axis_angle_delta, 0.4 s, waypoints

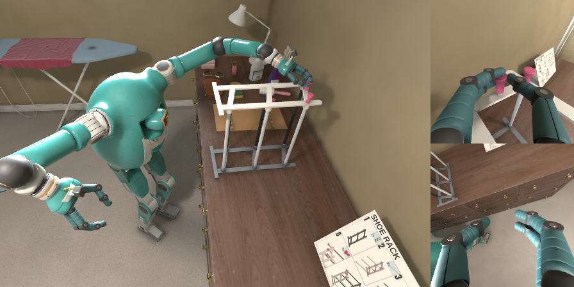R 363 -512 447, 49 31 -81, 35 -93 -14, 42, tips 0 -30 146, 12 29 146, -12 29 146. L 709 362 489, 95 -15 -28, -16 -99 -3, 9, tips 0 16 145, 12 -3 145, -12 -17 148. Base. Camera 777 -698 1105, -29 63 -72, 89 46 4

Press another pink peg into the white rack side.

right position: 0.0 0.0 0.0; gripper: 4.2; thumb: 0.0 0.0 0.0; index: 0.0 0.0 0.0; middle: 0.0 0.0 0.0
left position: -0.1 -0.1 -0.4; rotation: -0.07 -1.00 0.00 2.8; gripper: 0.0; thumb: 0.0 -0.5 -0.2; index: 0.0 0.0 0.0; middle: 0.0 0.7 -0.2
